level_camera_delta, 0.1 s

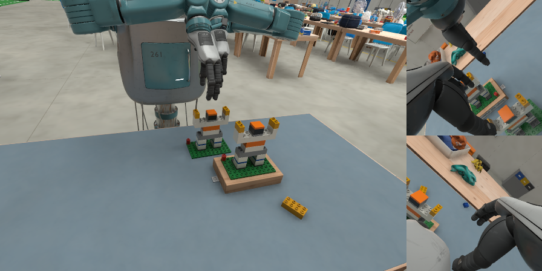R 23 223 544, 0 100 -1, 25 -1 -97, 79, tips 15 0 124, 24 94 126, 6 94 125. L 52 234 661, 0 100 0, -27 0 96, 54, tips 15 1 124, 15 -94 125, 6 -44 74. Base. Camera 524, 3 57 82, 100 -6 0

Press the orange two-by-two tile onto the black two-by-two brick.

done
